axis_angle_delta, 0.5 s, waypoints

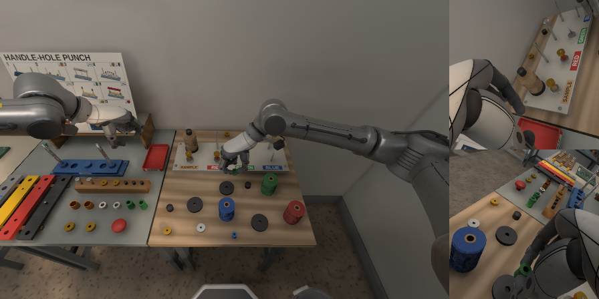R 501 -32 123, -15 -1 -99, -13 99 1, 3, tips 17 37 122, 19 63 123, 7 48 70, -11 45 62. L 549 299 223, 0 0 -100, -70 71 0, 12, tips 16 -31 122, 18 -71 123, 7 -47 80, -11 -43 71. Base. Head 0 48. Camera 134 1 649, 67 0 -75, 0 -100 0

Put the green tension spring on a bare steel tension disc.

right position: 12.8 -4.8 -3.2; rotation: -0.16 -0.21 -0.96 2.5; gripper: 0.0; thumb: 0.0 0.5 -0.1; index: 0.0 -0.4 -0.1; middle: 0.0 0.0 0.0; ring: 0.0 0.0 0.0
left gripper: 1.3; thumb: 0.0 0.0 0.0; index: 0.0 0.0 0.0; middle: -0.1 0.0 0.0; ring: 0.0 0.0 -0.1
base: 0.0 0.0 0.0
